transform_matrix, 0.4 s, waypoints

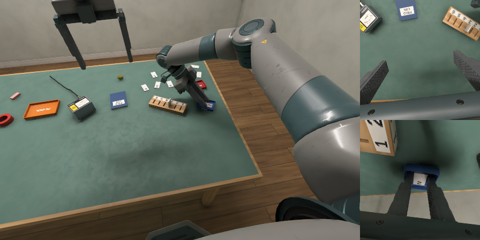R 630 -286 21, -40 -55 -73, 81 -59 0, 28. L 637 64 289, 0 0 -100, 0 -100 0, 128. Camera 130 -21 576, 60 -18 -78, -28 -96 0
right matrix: 0.429 0.809 -0.402 0.630 0.591 -0.588 -0.552 -0.286 -0.683 0.000 -0.730 0.021; gripper: 0.028
left matrix: 1.000 0.000 -0.002 0.637 0.000 -1.000 0.001 0.064 -0.002 -0.001 -1.000 0.289; gripper: 0.128

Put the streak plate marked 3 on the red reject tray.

right matrix: 0.495 0.810 -0.315 0.630 0.682 -0.586 -0.436 -0.275 -0.538 0.001 -0.843 0.082
left matrix: 1.000 0.000 -0.001 0.637 0.000 -1.000 0.000 0.063 -0.001 0.000 -1.000 0.288
